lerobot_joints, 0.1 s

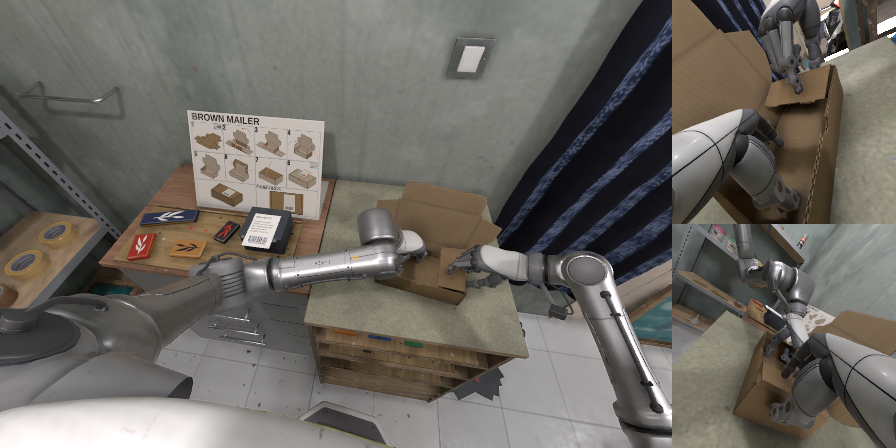R joints 11 35 -10 111 85 -73 -51, 527 -194 934, 8 38 -92, 21 90 39, 26, tips 14 21 134, 16 80 136, 7 47 80, -11 43 72. L joints 35 19 -58 102 26 -66 23, 557 -62 886, 0 0 -100, -65 76 0, 47, tips 12 -9 134, 16 -96 135, 7 -47 80, -11 -43 71. Torso joints 846. Base. Head 15 50. Camera 125 19 1540, 62 17 -77, 26 -97 0
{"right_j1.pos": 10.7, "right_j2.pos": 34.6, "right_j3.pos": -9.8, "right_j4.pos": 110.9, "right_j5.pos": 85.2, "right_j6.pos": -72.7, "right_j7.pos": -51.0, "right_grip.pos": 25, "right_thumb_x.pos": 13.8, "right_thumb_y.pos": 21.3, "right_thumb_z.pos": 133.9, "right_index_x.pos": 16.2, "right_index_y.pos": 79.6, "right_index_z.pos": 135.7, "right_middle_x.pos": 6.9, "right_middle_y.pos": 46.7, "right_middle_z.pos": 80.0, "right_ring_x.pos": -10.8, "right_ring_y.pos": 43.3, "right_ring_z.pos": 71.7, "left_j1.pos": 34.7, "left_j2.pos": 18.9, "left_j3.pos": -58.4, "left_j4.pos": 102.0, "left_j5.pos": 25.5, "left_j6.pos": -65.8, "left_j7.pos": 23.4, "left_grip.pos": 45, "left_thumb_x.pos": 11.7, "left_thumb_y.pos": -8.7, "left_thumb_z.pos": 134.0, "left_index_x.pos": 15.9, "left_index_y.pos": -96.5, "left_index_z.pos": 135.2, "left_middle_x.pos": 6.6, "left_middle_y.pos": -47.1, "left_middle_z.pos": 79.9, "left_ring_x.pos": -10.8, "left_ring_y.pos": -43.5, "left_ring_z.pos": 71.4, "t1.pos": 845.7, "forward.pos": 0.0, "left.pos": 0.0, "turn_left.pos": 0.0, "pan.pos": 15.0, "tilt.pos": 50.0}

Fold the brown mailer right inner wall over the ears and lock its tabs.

{"right_j1.pos": 13.8, "right_j2.pos": 35.5, "right_j3.pos": -15.0, "right_j4.pos": 112.2, "right_j5.pos": 77.7, "right_j6.pos": -74.8, "right_j7.pos": -45.1, "right_grip.pos": 25, "right_thumb_x.pos": 13.6, "right_thumb_y.pos": 21.3, "right_thumb_z.pos": 134.3, "right_index_x.pos": 16.2, "right_index_y.pos": 79.4, "right_index_z.pos": 135.6, "right_middle_x.pos": 6.1, "right_middle_y.pos": 46.7, "right_middle_z.pos": 80.2, "right_ring_x.pos": -10.8, "right_ring_y.pos": 43.7, "right_ring_z.pos": 71.5, "left_j1.pos": 34.5, "left_j2.pos": 18.6, "left_j3.pos": -59.0, "left_j4.pos": 100.4, "left_j5.pos": 25.8, "left_j6.pos": -65.4, "left_j7.pos": 23.2, "left_grip.pos": 30, "left_thumb_x.pos": 13.6, "left_thumb_y.pos": -21.7, "left_thumb_z.pos": 133.9, "left_index_x.pos": 16.9, "left_index_y.pos": -84.0, "left_index_z.pos": 135.7, "left_middle_x.pos": 6.6, "left_middle_y.pos": -47.1, "left_middle_z.pos": 80.0, "left_ring_x.pos": -10.8, "left_ring_y.pos": -43.7, "left_ring_z.pos": 71.9, "t1.pos": 844.9, "forward.pos": -0.1, "left.pos": 0.0, "turn_left.pos": 0.0, "pan.pos": 15.0, "tilt.pos": 50.0}
